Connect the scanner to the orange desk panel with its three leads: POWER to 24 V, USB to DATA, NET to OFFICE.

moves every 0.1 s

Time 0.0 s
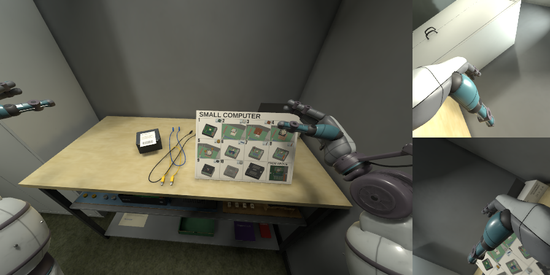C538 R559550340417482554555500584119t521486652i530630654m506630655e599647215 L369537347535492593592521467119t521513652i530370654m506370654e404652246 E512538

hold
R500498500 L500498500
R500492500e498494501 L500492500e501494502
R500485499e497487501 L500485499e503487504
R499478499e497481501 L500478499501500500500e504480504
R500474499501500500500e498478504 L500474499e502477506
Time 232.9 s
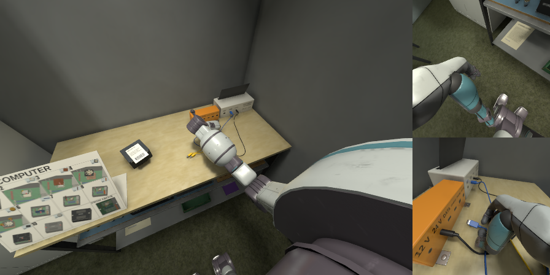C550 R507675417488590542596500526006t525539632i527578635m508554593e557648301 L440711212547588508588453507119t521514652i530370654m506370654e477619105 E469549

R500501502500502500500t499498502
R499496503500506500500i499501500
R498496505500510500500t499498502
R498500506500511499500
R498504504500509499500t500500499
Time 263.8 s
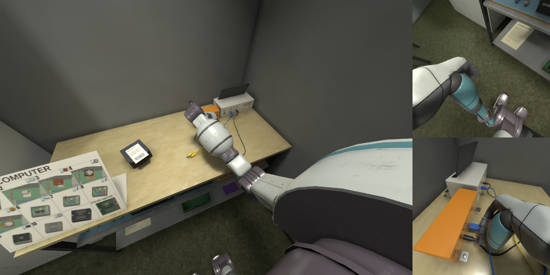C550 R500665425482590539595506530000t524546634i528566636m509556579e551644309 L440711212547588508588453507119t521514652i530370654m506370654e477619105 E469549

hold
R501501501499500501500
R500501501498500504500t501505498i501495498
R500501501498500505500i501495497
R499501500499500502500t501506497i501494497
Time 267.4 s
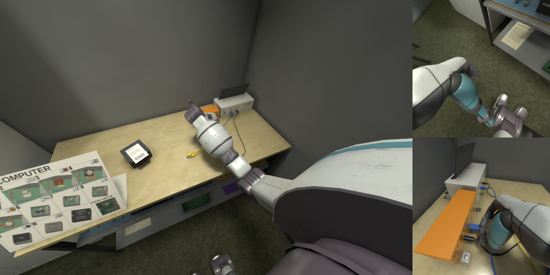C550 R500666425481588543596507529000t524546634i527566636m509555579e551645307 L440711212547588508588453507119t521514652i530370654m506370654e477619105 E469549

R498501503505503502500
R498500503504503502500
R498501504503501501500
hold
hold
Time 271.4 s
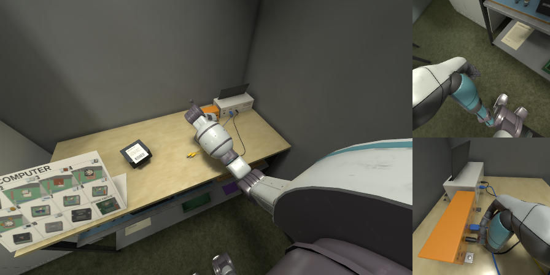C550 R499665426478586547596511525000t524547633i527567636m509555579e550646307 L439711212547588508588453506119t521514652i530370654m506370654e477619105 E469549

hold
hold
R494501508
hold
R494501508
R494501509
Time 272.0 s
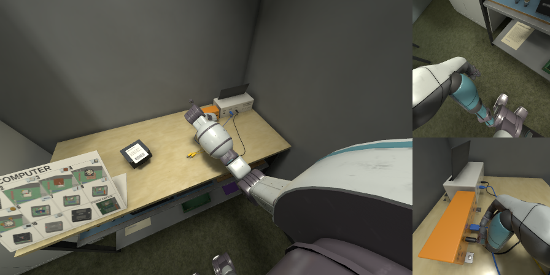C550 R499665426478586547596511525000t524547633i527568636m509555579e550646307 L439711212547588508588453506119t521514652i530370654m506370654e477619106 E469549

hold
R494501508
hold
R495501507
hold
hold
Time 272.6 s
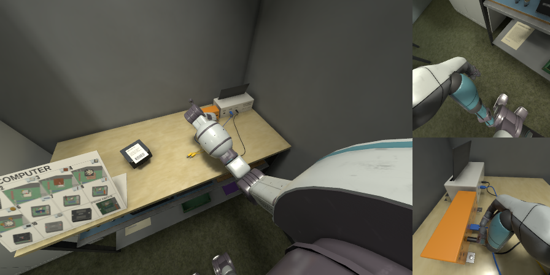C550 R498665427478586547596511525000t524547633i527567636m509555579e549645307 L439711212547588508588453506119t521514652i530370654m506370654e477619106 E469549

R498501503
R500500500
R501501499
Ri501493496
R500500499t501503498i501497497m500500503
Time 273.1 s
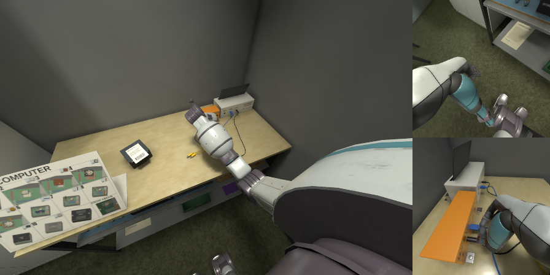C550 R499665426478586547596511526000t524547633i527567636m509555579e551646306 L440711212547588508588453507119t521514652i530370654m506370654e477619105 E469549

Rt501498499i500504498m500499508
Rt500494500i499509499m500500510
Rt500493500i499510500
Ri499507501m500500507
Rt500498500i500502500
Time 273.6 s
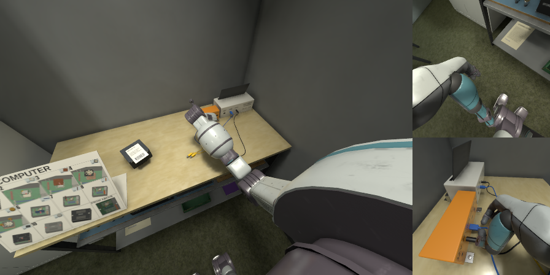C550 R499665426478586546596511526005t524540633i527577635m509555591e551646306 L440711212547588508588453507119t521514652i530370654m506370654e477619105 E469549

hold
R500498499
R503489492500500501500
R507478485
R510472480e512502495
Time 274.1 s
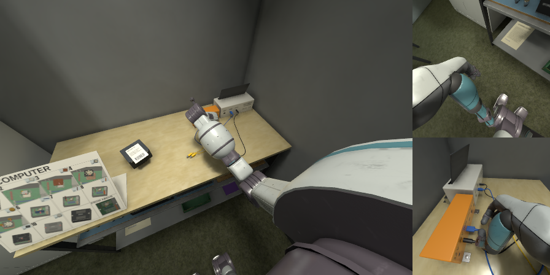C550 R501659422477585547596512526005t524540633i527576635m509555593e552646304 L440711212547588508588453507119t521514652i530370654m506370654e478619105 E469549

R510472479e512501496
R509472479e511501496
R509473479
R508478483
R506484487
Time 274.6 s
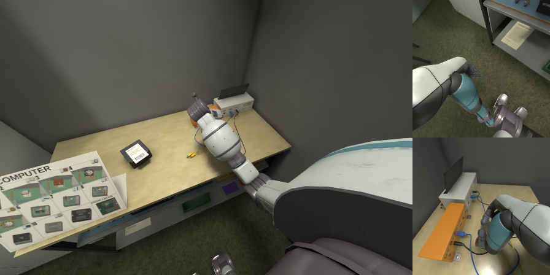C550 R505647412477585547596512526005t524540633i527576635m509555593e557647302 L440711212547588508588453507119t521514652i530370654m506370654e477619105 E469549

R503491494
R501497498
hold
hold
hold
Rt500499502i499502503
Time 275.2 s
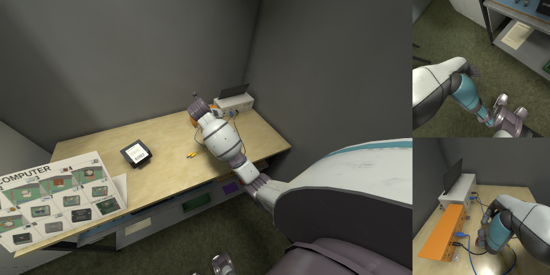C550 R505645411477586546596512526005t524540633i527576635m509555593e557647302 L440711212547588508588453507119t521514652i530370654m506370654e477619105 E469549

Rt500490511i497512513
Rt500475519i495532519
Rt501460518i496544514
Rt499459509i498538504
Rt498471501i500520499
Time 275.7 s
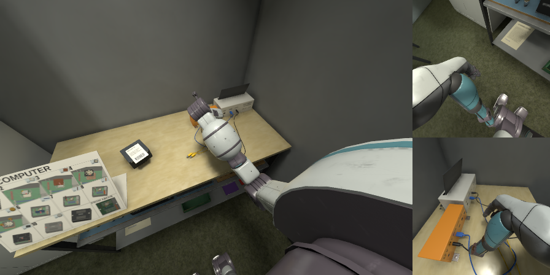C550 R505645411477586546596512526072t524497654i521624654m509555593e557647302 L440711212547588508588453507119t521514652i530370654m506370654e477619105 E469549

Rt497485498i500509498
Rt498493498
Ri500502500
hold
hold
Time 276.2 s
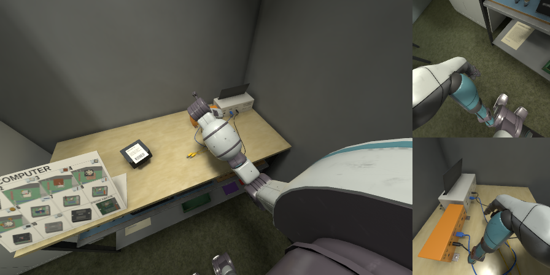C550 R505645411477586546596512526085t522486652i521630653m509555593e557647302 L440711212547588508588453507119t521514652i530370654m506370654e477619105 E469549

hold
hold
R499498499500496501500t500508502i500498501
R498497497499491501500t500512502i500495502
R497497495498485502500t500514501i500492502
R496499493498482503500t500513500i500490501e524501494
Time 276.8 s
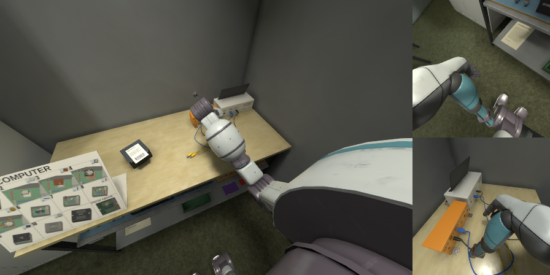C550 R504645410471586542592513536072t522497654i522624654m509555593e561648301 L440711212547588508588453507119t521514652i530370654m506370654e477619105 E469549

R496501493498481504500t500511500i500490500e527500493
R497502493498481504500t500510500i500490500
R497503494498481504500t500510500i500490500
R498504495498481504500t500511500i500489500
R497504495498480505500t500511500i500489500
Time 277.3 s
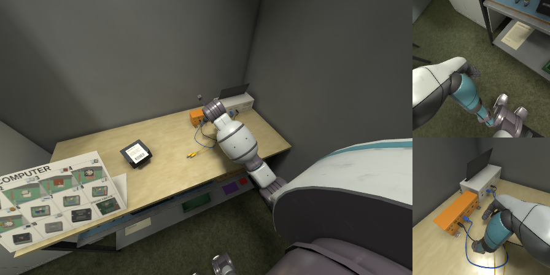C550 R501646406453585525573521566045t522515653i522606655m509555593e573647298 L440711212547588508588453507119t521514652i530370654m506370654e477619105 E469549

R497504495498480505500t500510500i500489500
R497505494498481504500t500509500i500489500e525495497
R497504494498481504500t499508500i500489500
R497504494498481504500t500508500i501489500
R496505494498480504500t500509500i501489500
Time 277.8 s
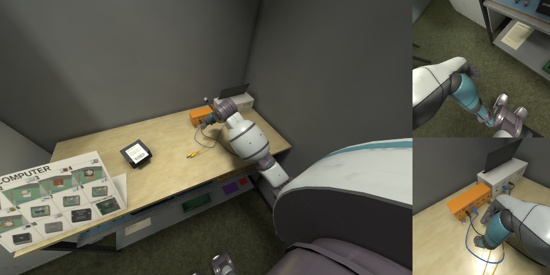C550 R499647402444582507549527583025t521527653i522591655m509555593e584645297 L440711212547588508588453507119t521514652i530370654m506370654e477619105 E469549

R495506493498480504500t500499500i500498500
R495506493497481505500t500503499i500495499m500500498
R495505492497481505500t500501500i500498500m499500500
R494505491498481504500t500504500i501495500
R493505490498481504500t500503500m500500501
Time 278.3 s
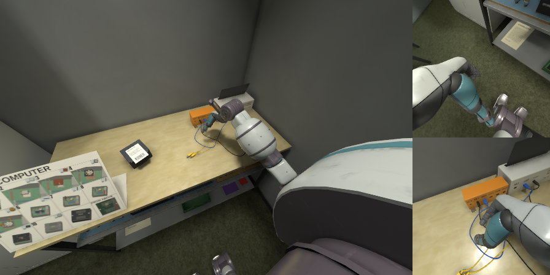C550 R496650397440578484517532593017t522532653i523584655m508554592e592641298 L440711212547588508588453507119t521514652i530370654m506370654e477619105 E469549

R492506489498481505500
R492506489498481505500t500506499i500495499m500500498
R491506488498480504500t500501500i499500500m500500501
R490505487498480504500t500502500i500498500m500500499
R489505486498481504500t500498501i500502501m500500501
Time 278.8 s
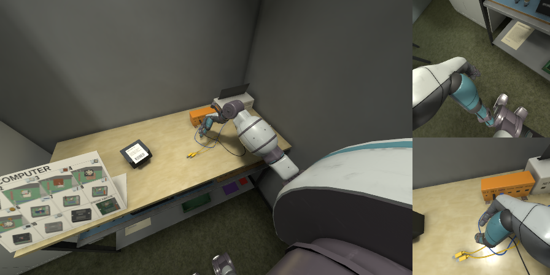C550 R491653389445573460480535591011t522536653i523580655m509554592e595638301 L440711212547588508588453507119t521514652i530370654m506370654e477619105 E469549

R488506485497481504500t500499500
R487506484497481504500t500499500
R486506483498481504500
R485507481498481504500
R482508479498481504500
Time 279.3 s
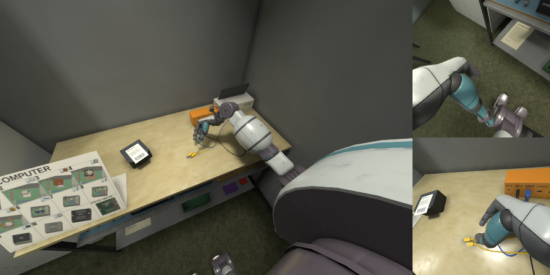C550 R485656380457568441449536578013t522535653i523581655m509554593e592637306 L440711212547588508588453507119t521514652i530370654m506370654e477619105 E469549

R481508479498481504500
R485509483498484503500
R490506491499489503500
R496504496499494501500
hold
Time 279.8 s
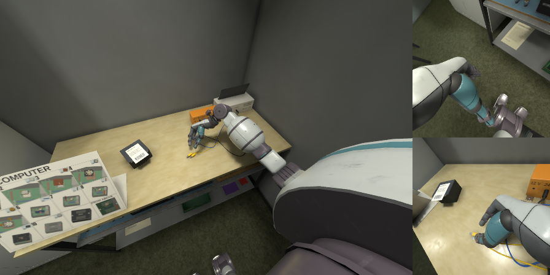C550 R480659373468565431433535565013t522535653i523581655m509554593e587637309 L440711212547588508588453507119t521514652i530370654m506370654e477619105 E469549

R500500499500500500500
hold
hold
R501503494505500505500
R502507487509500509500
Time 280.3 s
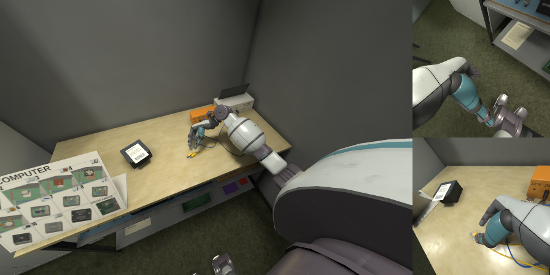C550 R480660372465566434432530566013t522535653i523581655m509554593e588637307 L440711212547588508588453507119t521514652i530370654m506370654e478619105 E469549

R504510481511501512500
R504507481512501512500
R504509481512501512500
R503510482511501512500
R501512486507501508500
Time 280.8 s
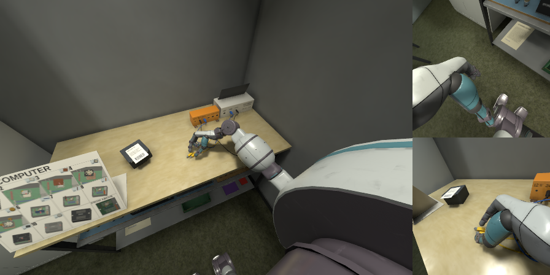C550 R481664363450570448429502571013t522535653i523581655m509554593e594644288 L440711212547588508588453507119t521514652i530370654m506370654e477619105 E469549

R499512492503500504500
R498509497
R499508499
R500505500
Ri499501500
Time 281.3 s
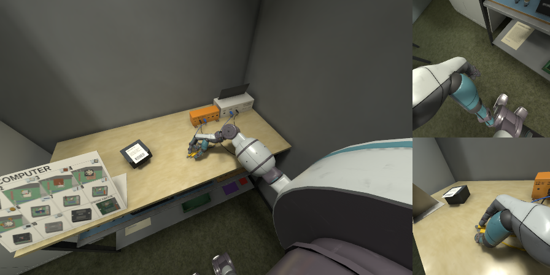C550 R480667363449569449429499571012t522535653i524580655m509554593e594646284 L440711212547588508588453507119t521514652i530370654m506370654e477619105 E469549

hold
Ri498502500
hold
R500503499
R500501499
R501500499i498503500
R502500498
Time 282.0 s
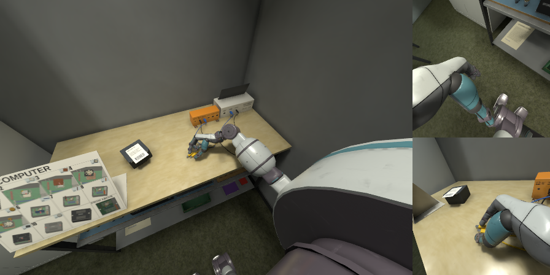C550 R480666362449569449429499571013t522535653i523582655m509554593e594646283 L440711212547588508588453507119t521514652i530370654m506370654e477619105 E469549

R502501498
R502503499
R500504498i499499500
R497504497
R494504493i499498500
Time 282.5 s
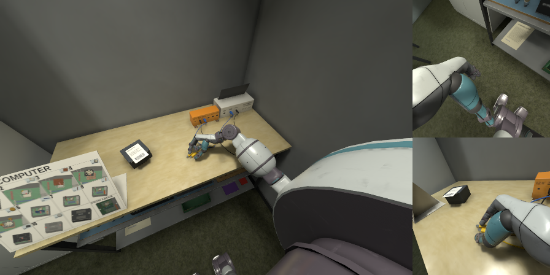C550 R480666362449569449429499571014t522535653i523583655m509554593e595646283 L440711212547588508588453507119t521514652i530370654m506370654e477619105 E469549

R490504489
R487504486
R485503485
R486502486
R488500488
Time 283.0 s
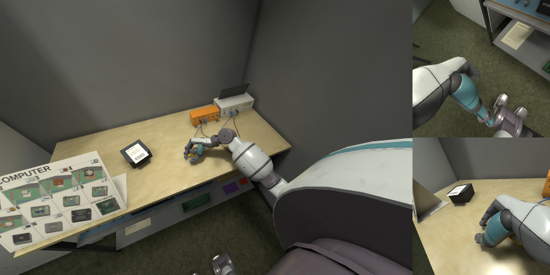C550 R474667355449569449429500571013t522535653i523581655m509554593e593648280 L440711212547588508588453507119t521514652i530370654m506370654e478619105 E469549

R491500490i499500500
R494500494i500500499
R496498497i500499500
R498495499i500499500
R497493504i500500501
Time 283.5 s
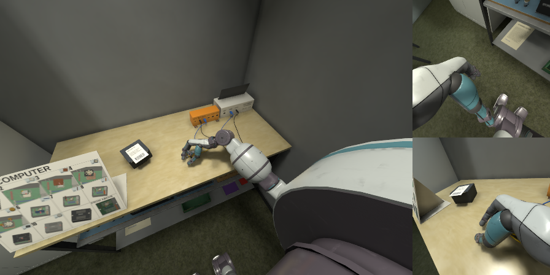C550 R472666352449569449429500571013t522535653i523581655m509554593e592648279 L440711212547588508588453507119t521514652i530370654m506370654e477619105 E469549

R493495513
R491500517
R493505513
R497507505i500500499
hold
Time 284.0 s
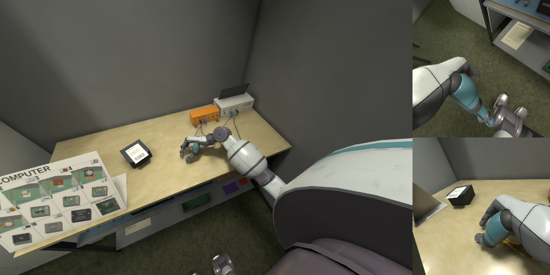C550 R469667358449569449429500570013t522535653i523581655m509554593e588648284 L440711212547588508588453507119t521514652i530370654m506370654e478619105 E469549

hold
R500500500
hold
hold
hold
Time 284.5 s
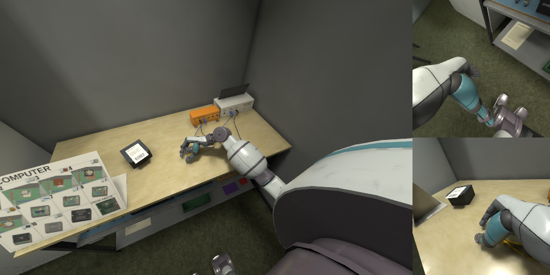C550 R469667358449569449429500571013t522535653i523581654m509554593e588648284 L440711212547588508588453507119t521514652i530370654m506370654e477619105 E469549

R509495505
R518492510
R525493513e512494502
R527498512e512495500
R528500512
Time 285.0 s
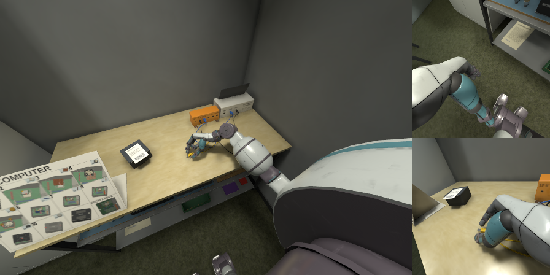C550 R479665363449569449429500571013t522535653i523581654m509554593e592646285 L440711212547588508588453507119t521514652i530370654m506370654e477619105 E469549

R527502511
R519506509
R511510506
R503508502
R498504499
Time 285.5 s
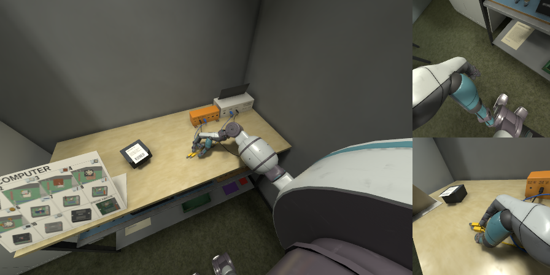C550 R485667366449569449429500571013t522535653i523581654m509554593e596645285 L440711212547588508588453507119t521514652i530370654m506370654e477619105 E469549

R495501496
R494500494
R492500492
R489500489
R486500487
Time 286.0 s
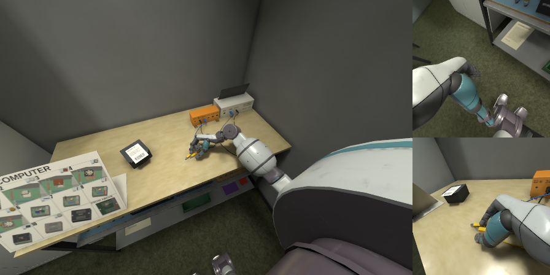C550 R481668362449569449429500571013t522535653i523581654m509554593e595645284 L440711212547588508588453507119t521514652i530370654m506370654e477619105 E469549

R486500486
R488500487i500501501
R490500489
R492500493
R495501496i499500500
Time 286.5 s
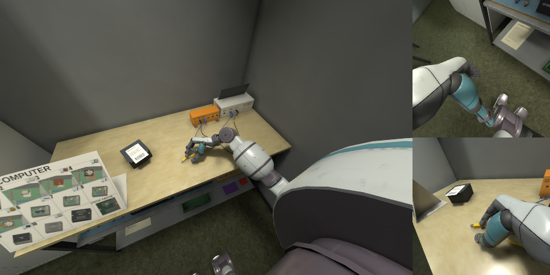C550 R476667357449569449429500571013t522535653i523582655m509554593e594647281 L440711212547588508588453507119t521514652i530370654m506370654e477619105 E469549

R497501497
hold
hold
hold
R500501500
R496500503500497500500
